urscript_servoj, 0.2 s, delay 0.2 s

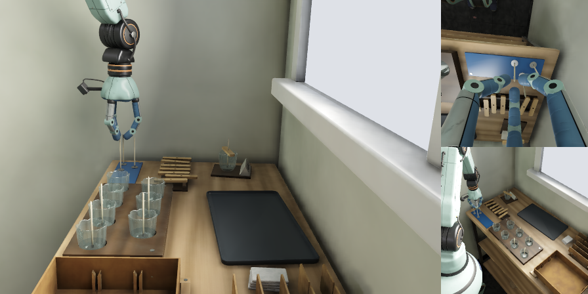R joints -45 29 115 -10 31 -11, 292 318 104, -1 0 -100, 42 91 -1, 15, tips 0 -15 147, 14 8 146, -13 8 147. Torso joints 282. Base. Camera 475 -847 390, 6 96 -26, 100 -5 4
servoj([-0.7926, 0.5102, 2.0141, -0.1731, 0.5406, -0.1992])
rq_move(228)
set_thumb([0.000, -0.015, 0.147])
set_index([0.014, 0.008, 0.146])
set_middle([-0.013, 0.008, 0.147])
set_torso([0.282])
set_base([0.000, 0.000, 0.0000])

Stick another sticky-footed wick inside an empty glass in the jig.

servoj([-0.7875, 0.5698, 2.0138, -0.1923, 0.4802, -0.1827])
set_thumb([0.000, -0.016, 0.146])
